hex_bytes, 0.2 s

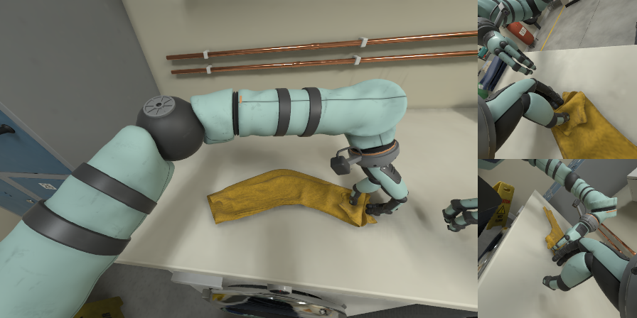R 341 280 105, -21 97 12, -82 -24 51, 32, tips 12 17 104, 18 61 105, 3 62 105. L 230 314 180, -14 99 9, -84 -16 52, 17, tips 13 -25 104, 18 -55 105, 4 -55 105. Base. Head 15 24. Camera 329, -6 67 74, 100 8 0

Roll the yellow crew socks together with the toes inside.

80080080080080080099480080080080080080080080080080481980379A80A801DB57FA81D81680080B80C800815803800800800800800
